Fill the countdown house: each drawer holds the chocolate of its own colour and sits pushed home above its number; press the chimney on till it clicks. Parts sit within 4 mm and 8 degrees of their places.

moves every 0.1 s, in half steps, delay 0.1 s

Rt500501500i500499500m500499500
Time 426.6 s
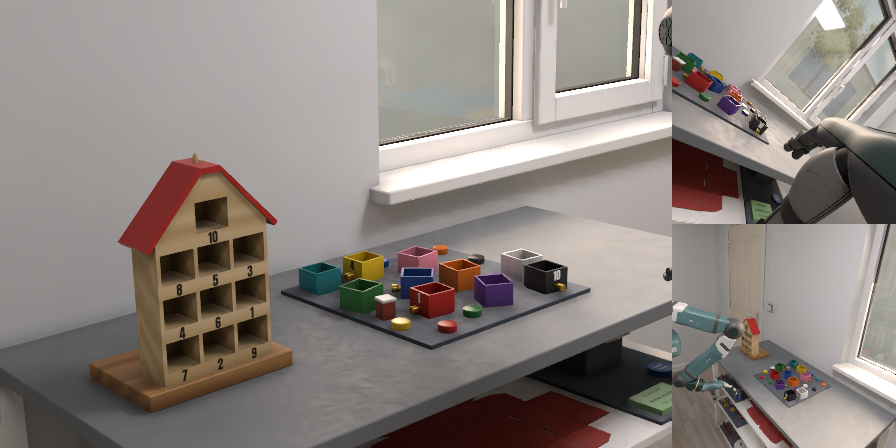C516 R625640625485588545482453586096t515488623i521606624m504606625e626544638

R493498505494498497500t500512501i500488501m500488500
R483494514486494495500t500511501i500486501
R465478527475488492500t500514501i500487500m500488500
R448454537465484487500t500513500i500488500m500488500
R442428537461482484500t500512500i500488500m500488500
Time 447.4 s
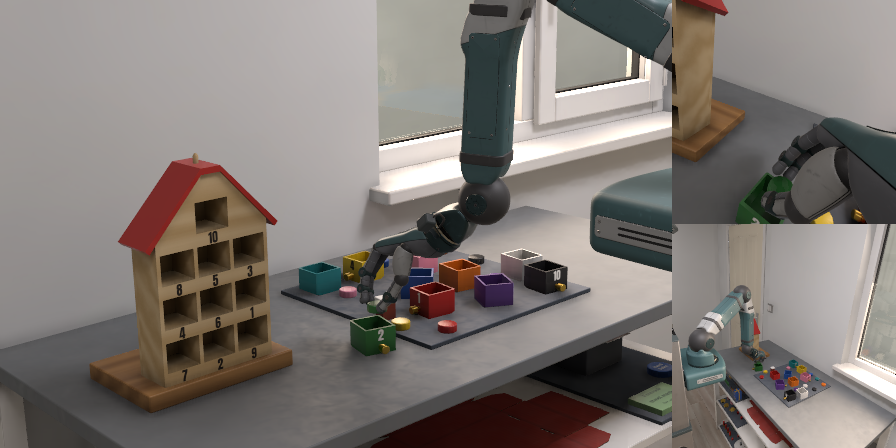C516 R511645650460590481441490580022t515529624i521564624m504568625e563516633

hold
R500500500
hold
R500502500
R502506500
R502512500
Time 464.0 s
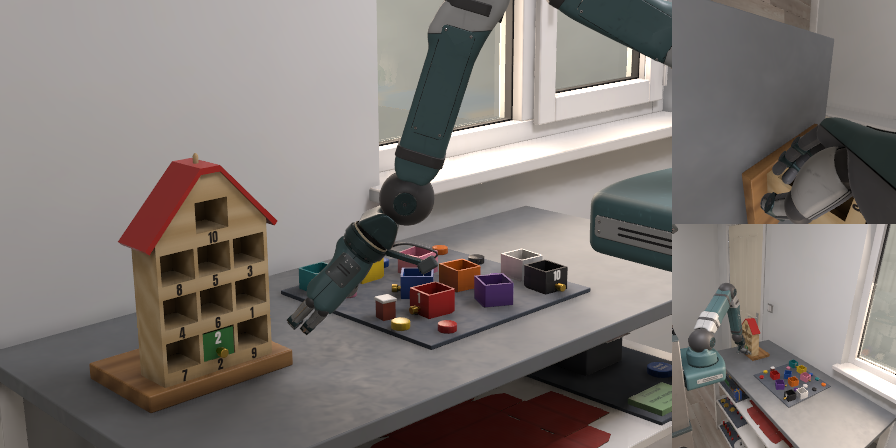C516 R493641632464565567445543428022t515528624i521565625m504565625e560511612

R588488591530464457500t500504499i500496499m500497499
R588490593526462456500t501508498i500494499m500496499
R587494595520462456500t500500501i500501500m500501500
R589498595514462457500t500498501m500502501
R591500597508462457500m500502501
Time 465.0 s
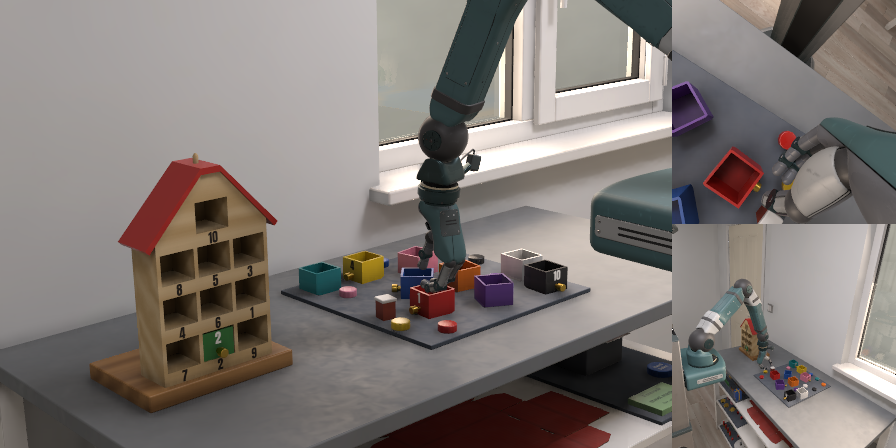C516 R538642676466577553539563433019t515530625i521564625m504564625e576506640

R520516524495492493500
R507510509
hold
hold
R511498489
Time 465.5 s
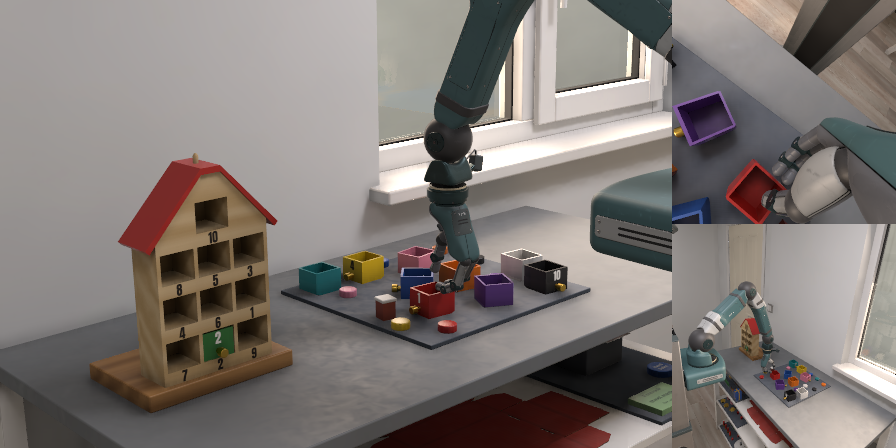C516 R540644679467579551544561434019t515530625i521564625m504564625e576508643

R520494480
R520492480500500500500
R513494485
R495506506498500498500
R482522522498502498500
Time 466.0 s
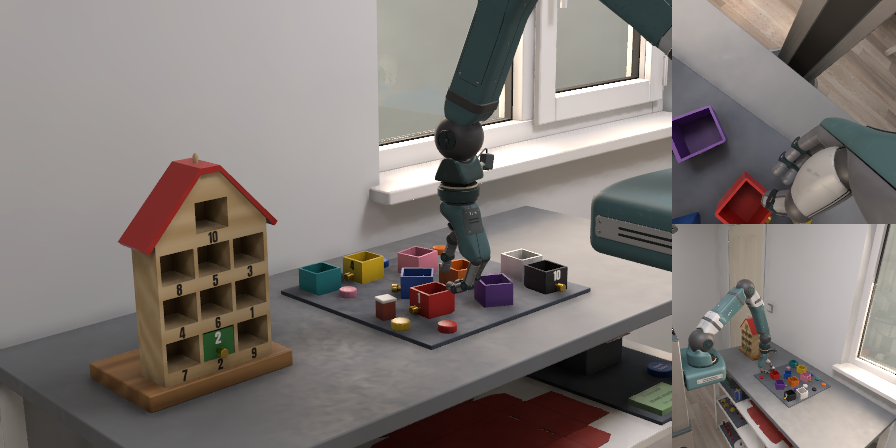C516 R543643676467580550544560433019t515530625i521564625m504564625e577506641

R484540523
R491548511
R496540504
R500524500
R502512500
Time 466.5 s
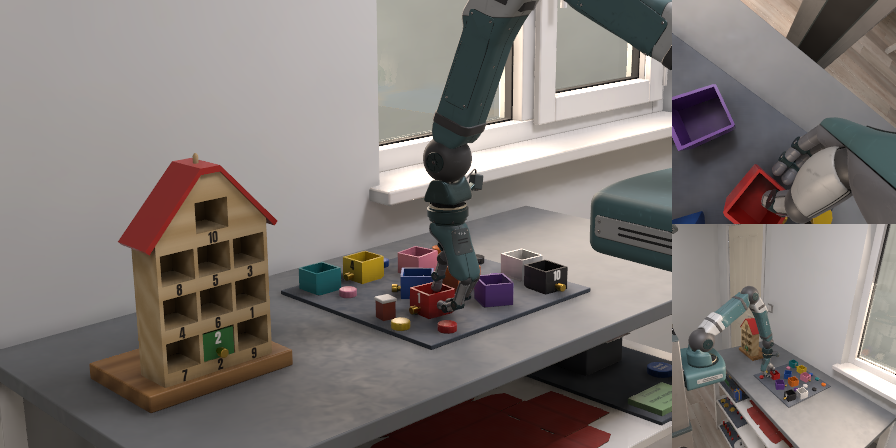C516 R541653679468580550544560433019t515530625i521564625m504564625e572514646

hold
hold
Rt500506500i500496500m500495500
hold
Rt500506500i500495500m500494500
Rt500505500i500495500m500494500
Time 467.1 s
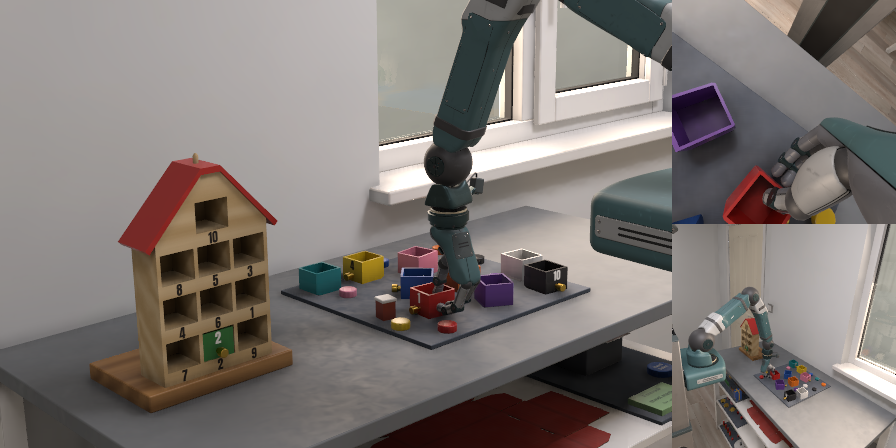C516 R541654679468580550544560433010t515535625i521561625m504560626e572515646

Rt500505500i500495500m500494500
Rt500500499i500495500m500494500
Rt500502499i500499499m500499499
Rt500502499
R500496500t500504499i500500499m500500499
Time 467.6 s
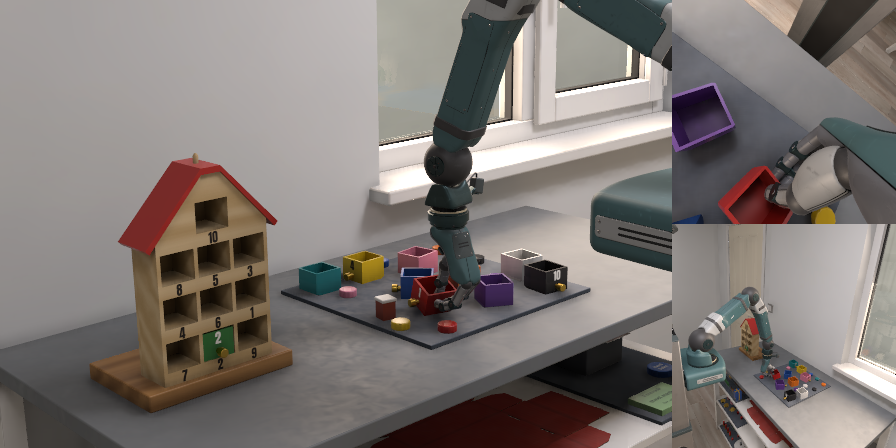C516 R541654679468580550544560433002t515537624i521556625m504554625e572515646

R500482500i500499500
R500464500
R500446500t500502500
R500438500
R500452500
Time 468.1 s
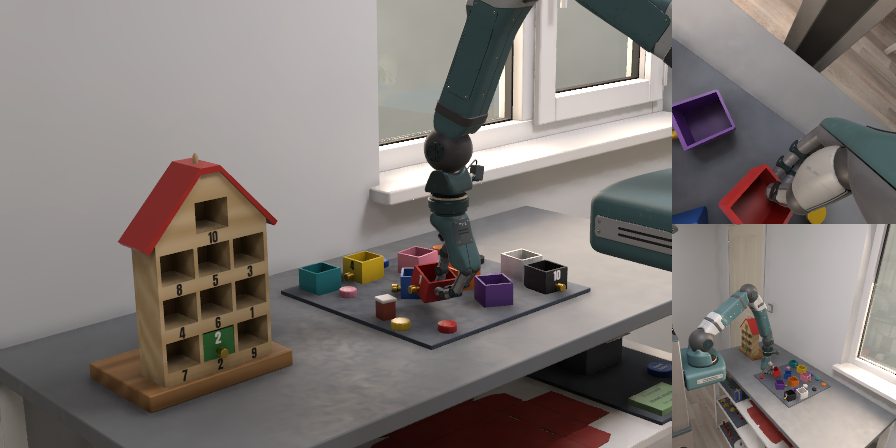C516 R541644679468580550543560433002t516539624i521556625m504554625e577507642

R500472500
R498488500
R500496500
hold
hold
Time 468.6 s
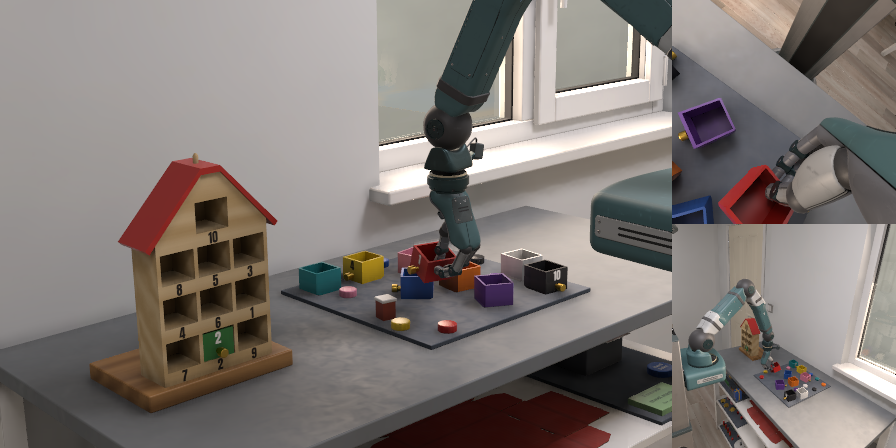C516 R541639679468580550544560433002t515539625i521556625m504554625e578504641

R496500498500512500500
R493500493500526500500
R489502485500546500500
R486502481500562500500
R484502480500572500500
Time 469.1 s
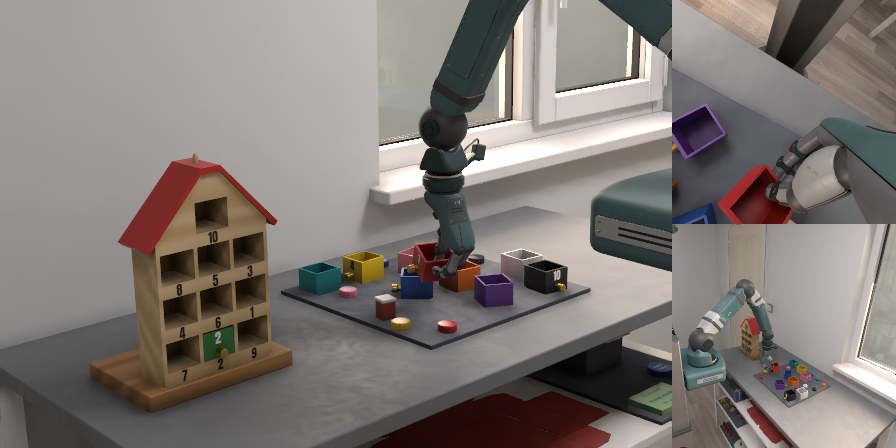C516 R540639677482580557525560424002t515539625i521556625m504554625e576506639

R482502480500578500500
R482504480500580500500
R482504482502580502500
R483502484502580502500
R483502484500582500500
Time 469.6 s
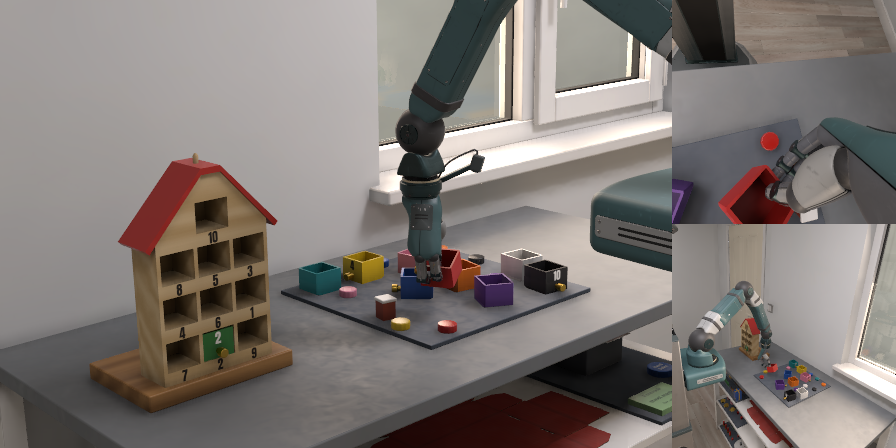C516 R536640672525580555467560427002t515539625i521556625m504554625e572508638

R483504484500584500500
R485504487500586500500
R485502489500586500500
R487504489500586502500
R489506489500586502500
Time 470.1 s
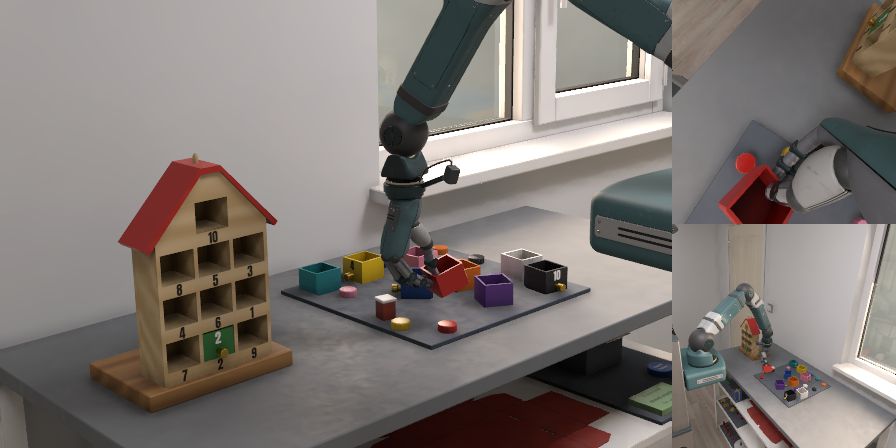C516 R533641667557580520425560473002t515539625i521556625m504554625e570512638

R489504489500586500500
R489504489500588500500
R491504487500588502500
R493506487500586502500
R495504487500586502500
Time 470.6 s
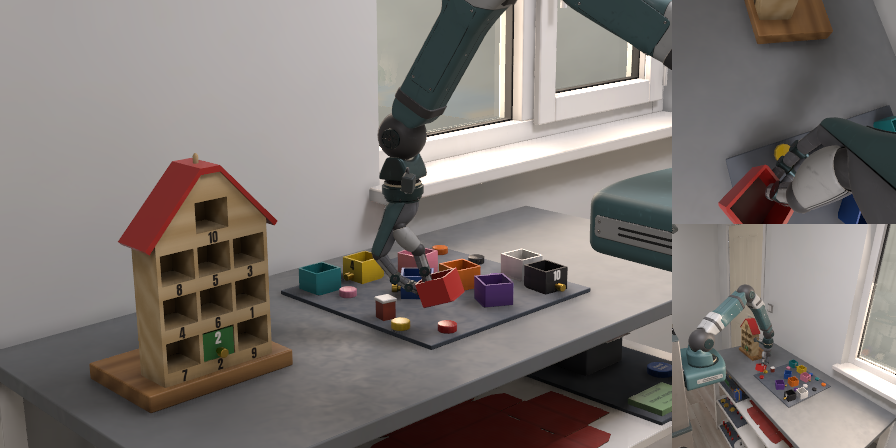C516 R531642662555580477426560531002t515539625i521556625m504554625e569512639

R497506486500586502500
R495506485500586502500
R496508484500586500500
R496508484500584500500
R498510482500582500500
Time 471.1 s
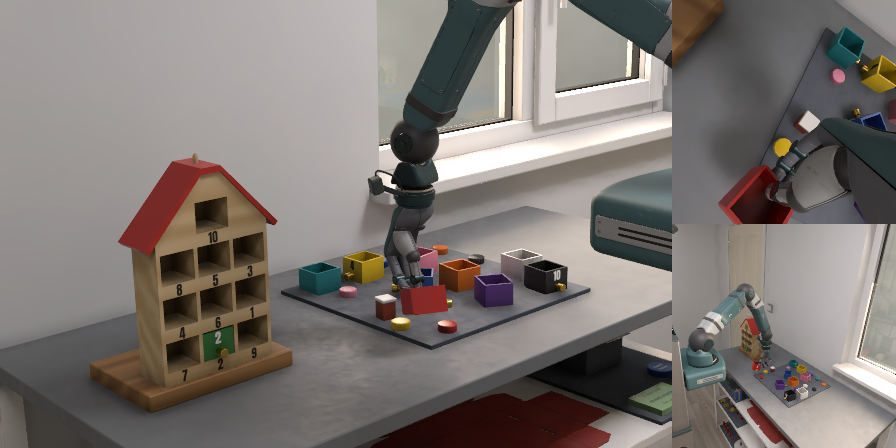C516 R528644657520580444471559575002t515539625i521556625m504554625e570511639

R498510480500582500500
R498512478500580500500
R498514478500580500500
R496516478500576500500
R496520480500572502500
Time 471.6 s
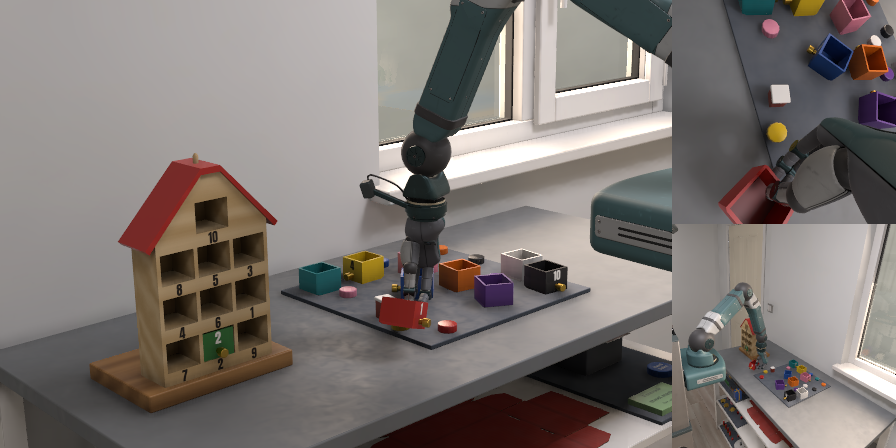C516 R525648651472580447536560571002t515539625i521556625m504554625e568510635

R496524482500562500500
R498526484500548500500
R497526490500530500500
R498522496500514500500
R500514500t500501500m500499500
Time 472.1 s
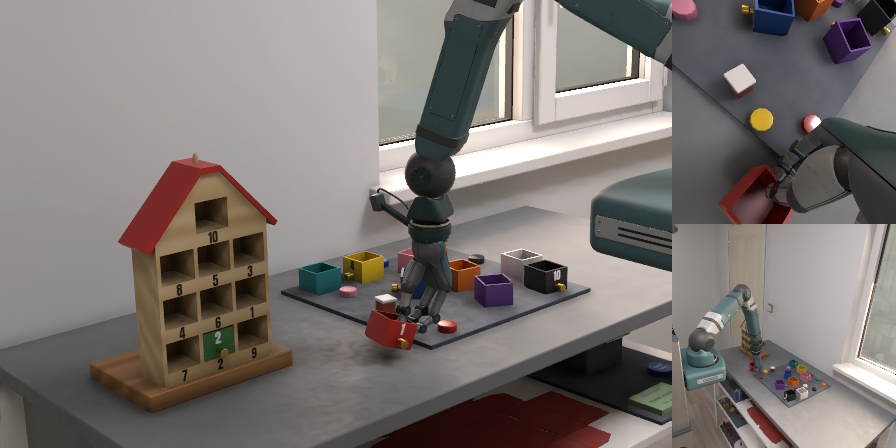C516 R523654647451580464563561549002t515539625i521556625m504554625e564514633

Rt500499500i500501500m500501500
R500502500t500497500i500504500m500504500
Rt500495500i500506500m500506500
Rt500489500i500510500m500511500
Ri500506500
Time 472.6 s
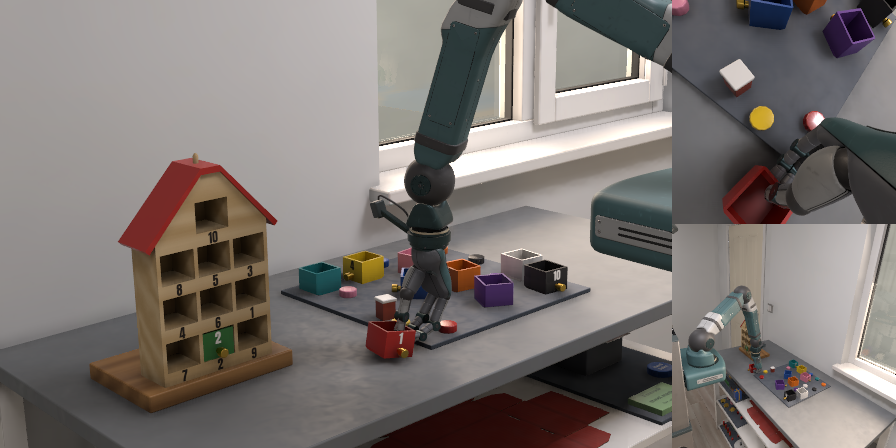C516 R523656647451579465563561548008t515536625i521560625m504558625e564515633

Rt500494500
hold
R502496500t500496500i500504500m500504500
R504480502502498502500t500493500i500507500m500507500
R508462505503490506500
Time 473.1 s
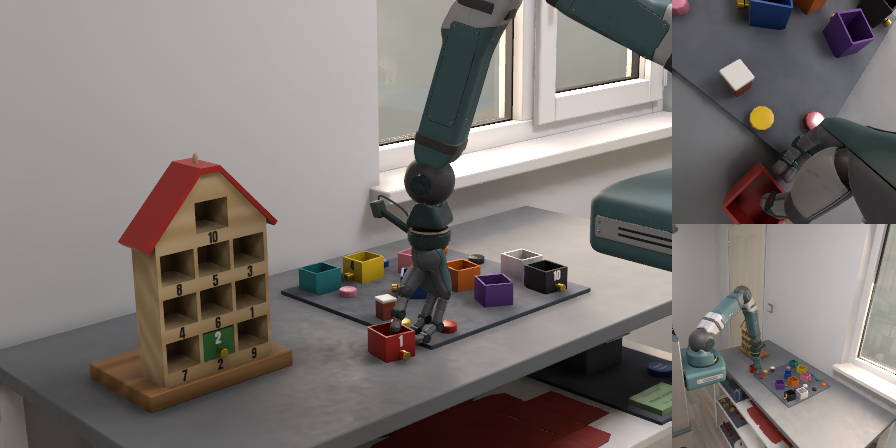C516 R524655647451579465563561548028t515526625i521568625m504568625e565514633

R521454514512472517500i500504500
R532456521522454526500
R542468526531444529500
R544482526542440528500
R544490526548440525500
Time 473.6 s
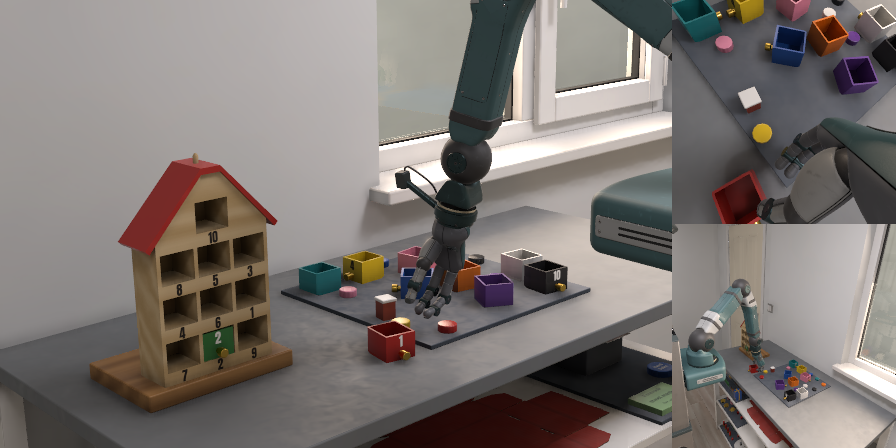C516 R531644652449577461528558577038t515521625i521573625m504573625e575504635

R544492526554442519500
R544496526559446514500
R542500522561452510500
R537506518558460505500
R529510515548468503500
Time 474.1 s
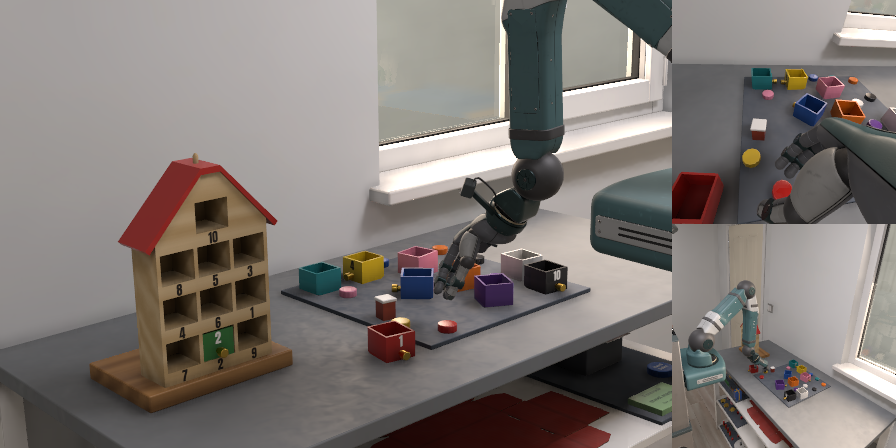C516 R543643659454587479476510596038t515520625i521573625m504573625e576510644

R517516510532480501500
R510520505516490500500
R504514500506496501500
hold
R500500500
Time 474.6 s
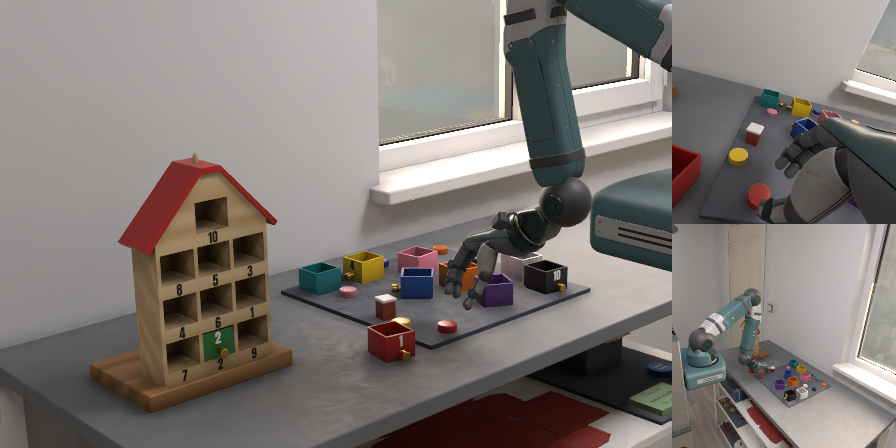C516 R546647661456590492463490592038t515520625i521573625m504573625e573517649

hold
R498500502
R484506500500498500500
R468516501500494500500
R470534499
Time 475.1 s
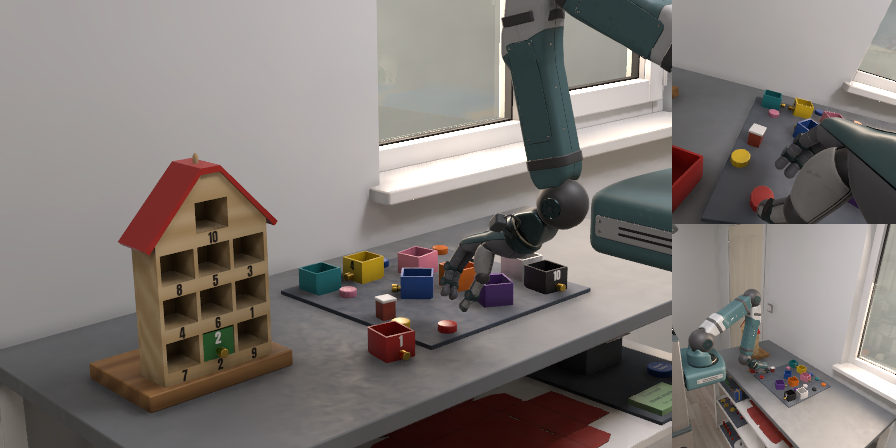C516 R543648661456589491461490592038t515520625i521573625m504573625e571518648

R480546500500496500500
R490542501
R498528500t500507500i500495500m500495500
R502514498
Rt500506500i500495500m500495500
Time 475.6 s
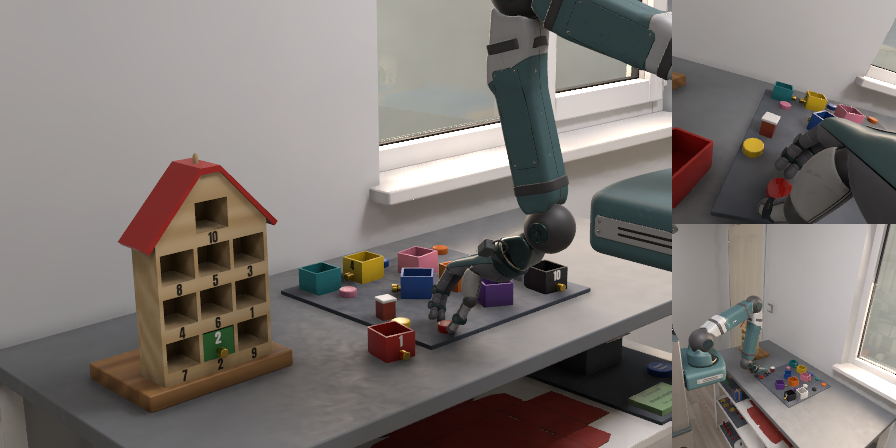C516 R540657661456589491460490591030t515525625i521570625m504570625e567527650

R500500500t500502500i500499500m500499500
Rt500505499i500497500m500498500
Rt500506498i500497499m500498499
R500496500
R498482500t500504499m500497499
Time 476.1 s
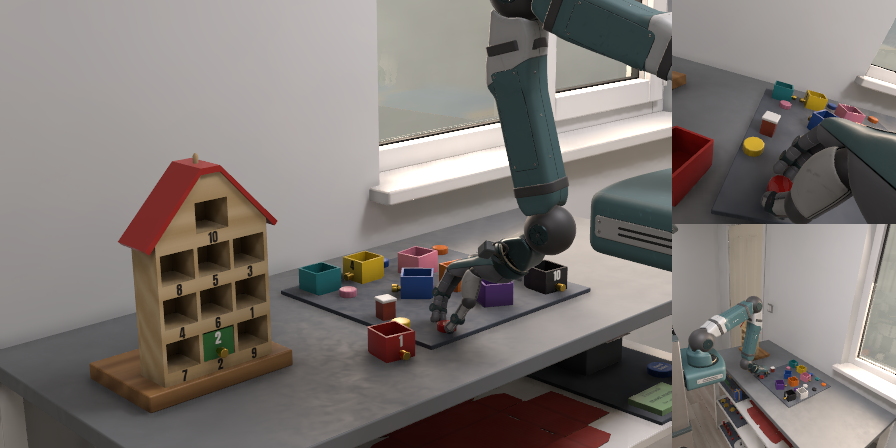C516 R540657661456589491460490591023t516529624i521565624m504569625e567527650

R494464495500498500500m500496499
R476450482500492500500
R453446463500486500500
R431456447500478500500
R419472438500476500500
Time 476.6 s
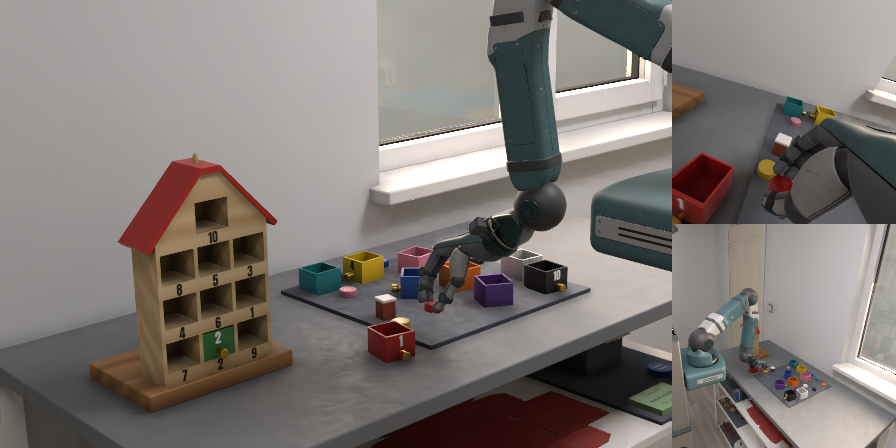C516 R531645654457589486451490586022t516529624i521565624m504568625e568515640

R423488440498478500500
R438500452498482500500
R461510468500488500500
R482514482
R493508493
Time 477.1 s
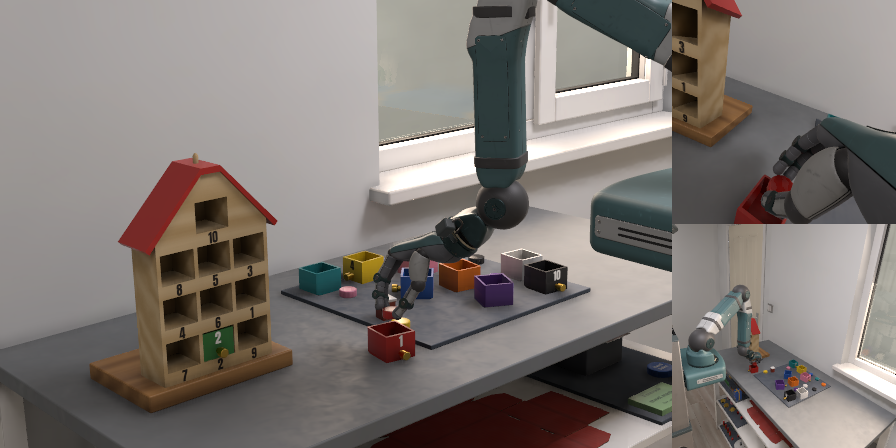C516 R517646644460590480439490579022t516529624i521565624m504568625e563515631

R498502498
hold
hold
R500506498500500500500
R500512498
R500512500t499503500m501496499
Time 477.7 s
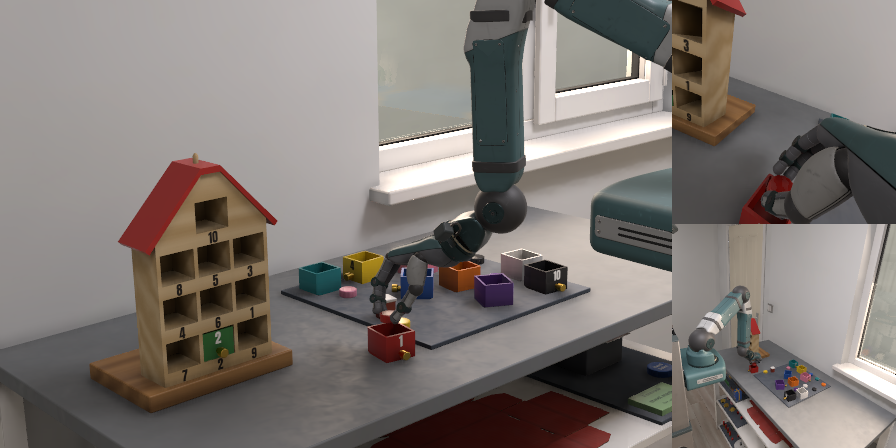C516 R517647643460590480439490579022t516529624i521565624m504568625e562517631

R500508500t499502499m501497499
R500506500t500501500m500499500
Rt500499500i500501500m499501500
Rt500497500i500504500m499504500
Rt500495500i500506500m500506500
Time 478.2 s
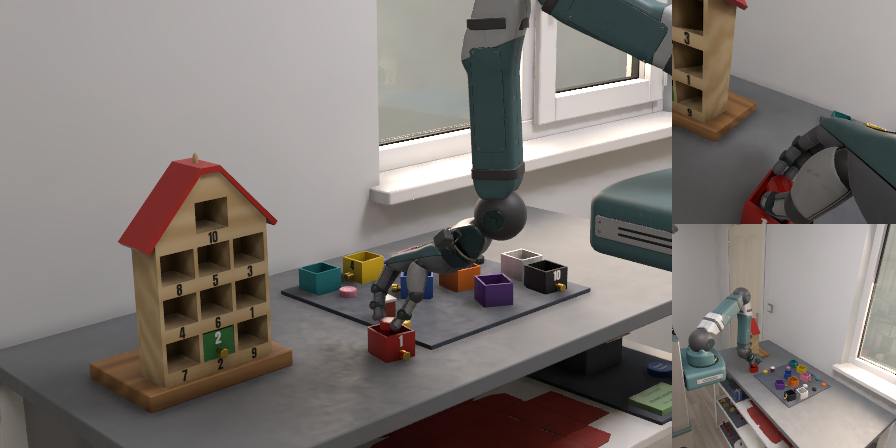C516 R517649643460589480439490579025t516528624i521565624m503569626e561518632

Rt500493500i500505501
Ri500504501m501501500
hold
R504500500t500494500i500506500m500503500
R516496505500502500500t500488500i500512500m500511500
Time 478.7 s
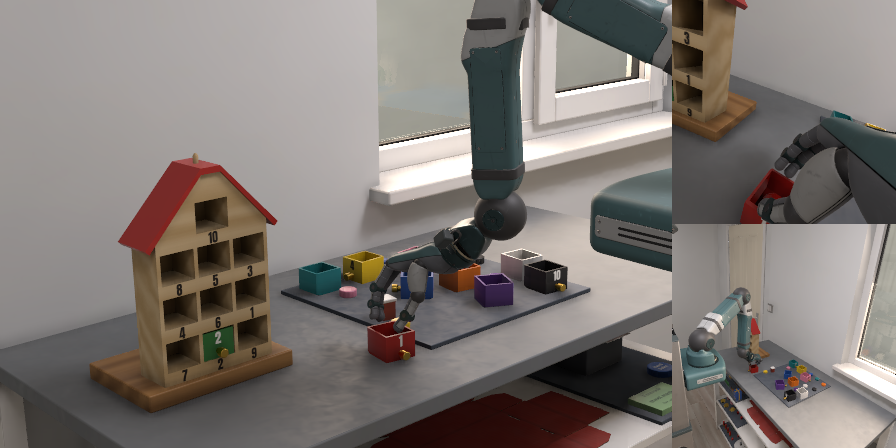C516 R517649643460589480439490579037t515521624i521572625m504574626e561518632

R527494511500506500500
R529494511
R523496508500504500500
R512498505
hold
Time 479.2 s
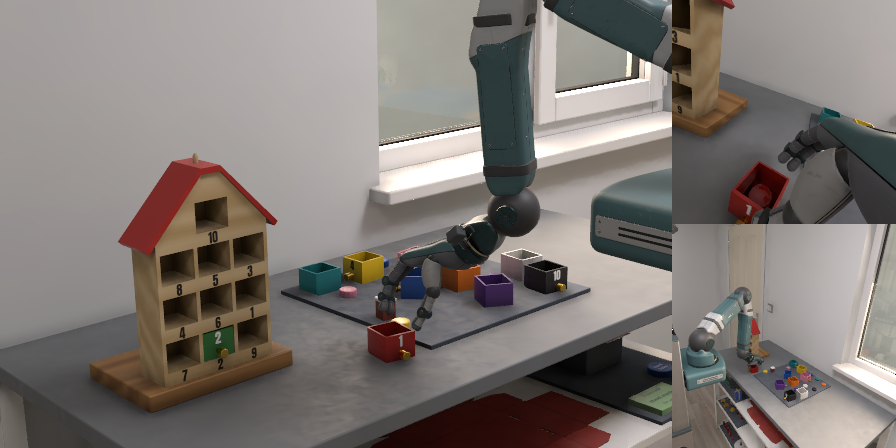C516 R523648645459589481442490581060t515509624i521584625m504584626e563517634

hold
R500490498506494499500
R498482496515484495500
R497482494527472491500
R495488489538462485500
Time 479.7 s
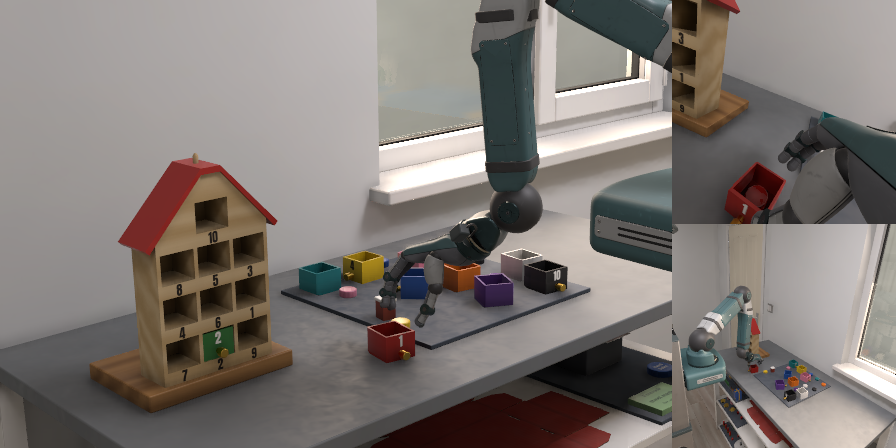C516 R523645645463592486435486575060t515509624i521584625m504584626e564514632

R493490487544456484500
R493492485546456486500
R495492485546456486500
R495492485546456486500
R495494485546456486500
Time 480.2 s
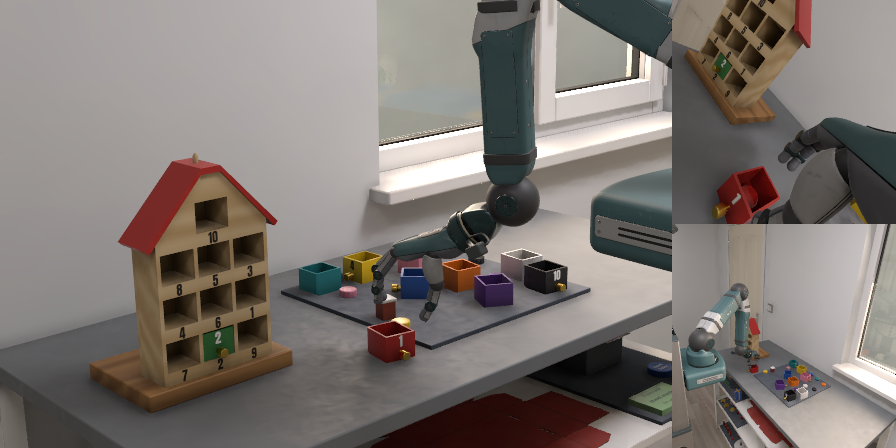C516 R522643643476597510412474539060t515509624i521584625m504584626e564512629

R495496485547456486500
R495496485547456486500
R497496486547458488500
R499496486547458488500
R499498486549458489500
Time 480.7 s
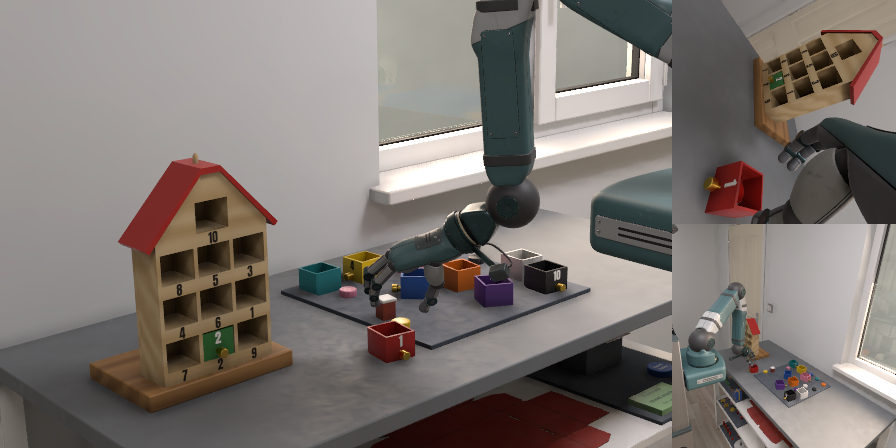C516 R521641640476585546403481484060t515509624i521584625m504584626e562512623

R499500488545462490500
R499504490541468492500
R501528492533474493500
R501554494522482496500
R500566498510492499500
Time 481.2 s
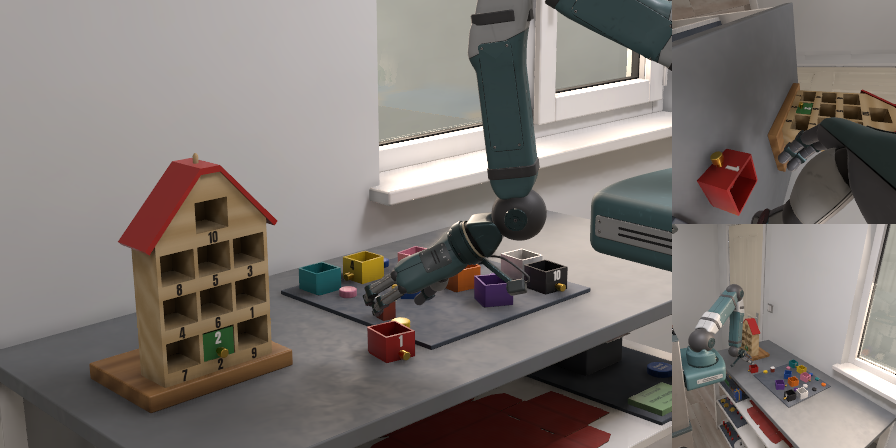C516 R521645638465566566413502452060t515509624i521584625m504584626e556520622

R500564500504498500500
R500546500
R500528498t500506500i500495500m500495500
R500514498
Ri500495500m500495500
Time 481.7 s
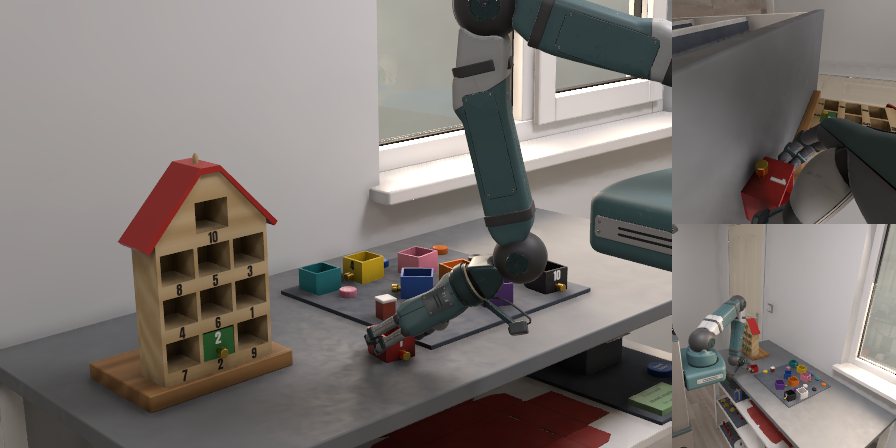C516 R520657638463564567414503450058t515510624i521583625m504584626e551532623

Rt500504500i500495500m500495500
Rt500499500i501500500m500494500
Ri500501500m500498500
Rt500505500i500497500m500499499
Rt500512499i499493499m500499499
Rt501516498i500491499m500497499
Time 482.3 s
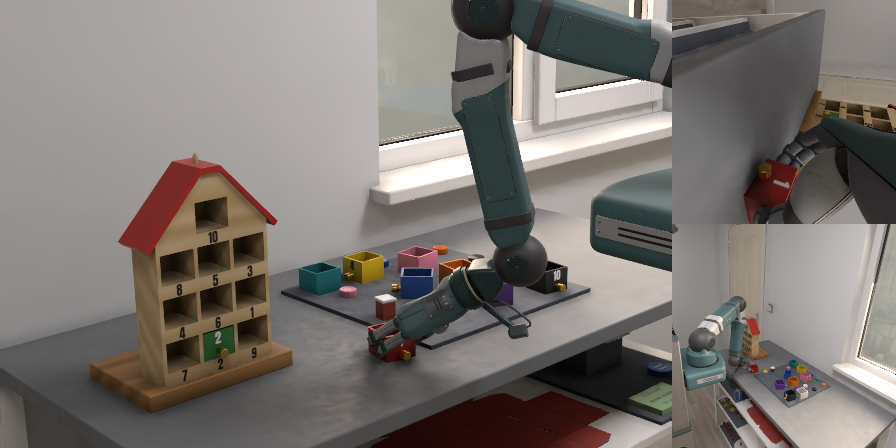C516 R520657638463564567414503450049t515513624i521578625m504578625e551532623

Rt501514498m500496499
Rt501514498i500491499m500494499
hold
hold
R498488498
R493474493500498498500
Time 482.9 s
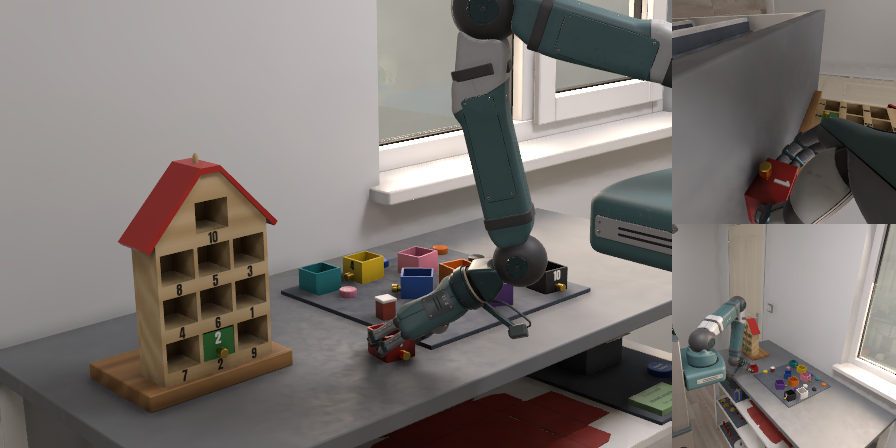C516 R520657638463564567414503450047t515515624i521577625m504577625e551531623

R477458484500494500500
R460450472500490500500
R441444460500486500500
R428442451500484500500
R421444444500484500500
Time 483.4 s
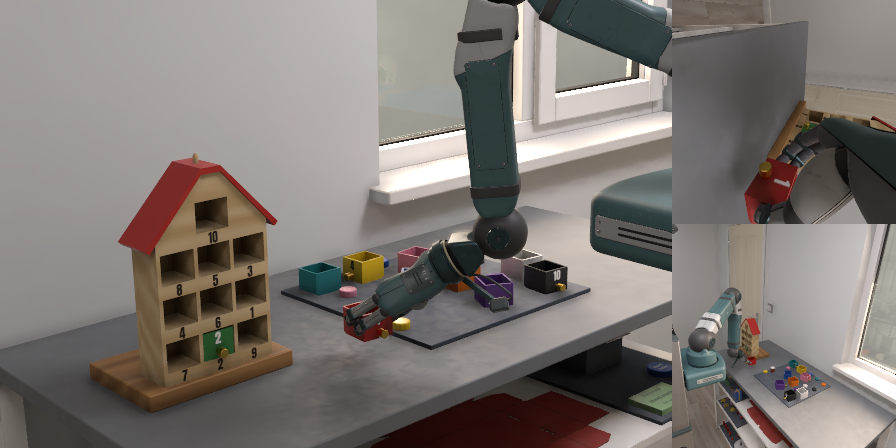C516 R510645631458564564418504443047t515515624i521577625m504577625e555520617

R417450440500484500500
R416456438500484502500
R413462440500486502500
R420470452500490500500
R433478467500492500500
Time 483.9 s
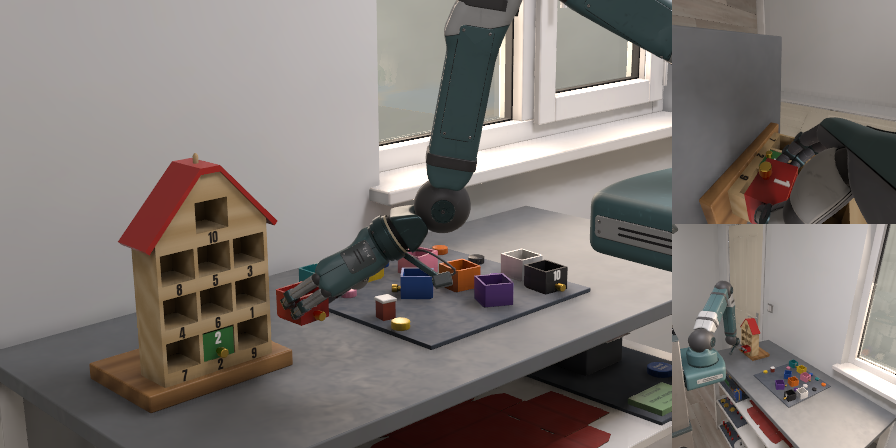C516 R485632615449564558427504431047t515515624i521577625m504577625e559511605

R453488486
R474496500498500500500
R490498503
R498498502500500502500
hold
